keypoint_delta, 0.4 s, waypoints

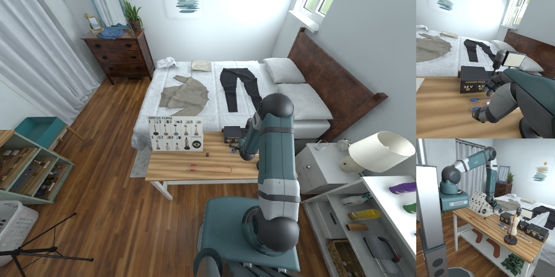R 191 833 522, -35 90 26, 55 -3 83, 45, tips 15 16 125, 22 77 126, 4 77 125. Base. Head 7 55. Camera 1019, 0 81 58, 100 0 0

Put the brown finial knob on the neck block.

R371587525487491476463494488t500499500i500500500m500500500 B500500500
